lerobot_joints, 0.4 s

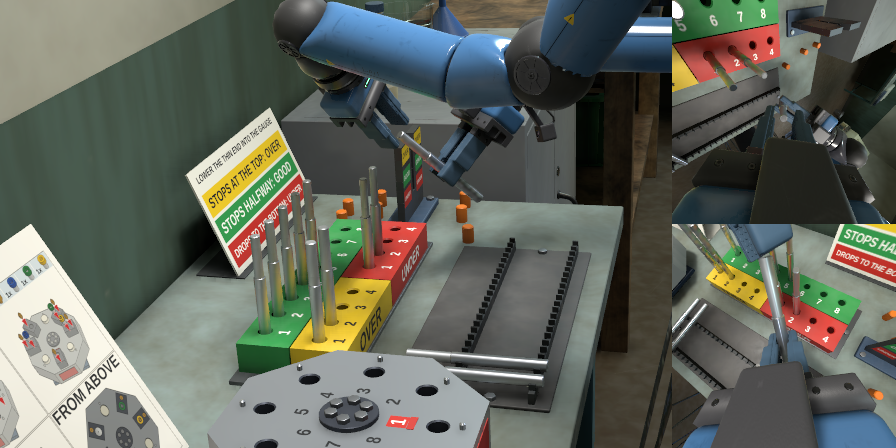R joints 4 -24 116 31 -58 -48, 415 -140 153, 58 40 -71, 57 -82 1, 14. L joints -22 26 75 41 -105 8, 480 -95 231, -35 -54 -76, -28 -72 64, 28. Torso joints 827. Base. Camera 219 1328 681, 22 -90 -37, -98 -21 -8
{"right_j1.pos": 3.7, "right_j2.pos": -24.1, "right_j3.pos": 115.7, "right_j4.pos": 31.0, "right_j5.pos": -57.5, "right_j6.pos": -47.8, "right_grip.pos": 15, "left_j1.pos": -21.7, "left_j2.pos": 26.3, "left_j3.pos": 74.9, "left_j4.pos": 41.1, "left_j5.pos": -105.5, "left_j6.pos": 7.8, "left_grip.pos": 29, "t1.pos": 826.5, "forward.pos": 0.0, "left.pos": 0.0, "turn_left.pos": 0.0}

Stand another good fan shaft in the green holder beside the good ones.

{"right_j1.pos": 3.7, "right_j2.pos": -24.1, "right_j3.pos": 115.8, "right_j4.pos": 31.0, "right_j5.pos": -57.5, "right_j6.pos": -47.8, "right_grip.pos": 0, "left_j1.pos": -23.7, "left_j2.pos": 23.8, "left_j3.pos": 74.4, "left_j4.pos": 41.3, "left_j5.pos": -102.0, "left_j6.pos": 7.5, "left_grip.pos": 29, "t1.pos": 826.7, "forward.pos": 0.1, "left.pos": 0.0, "turn_left.pos": 0.0}
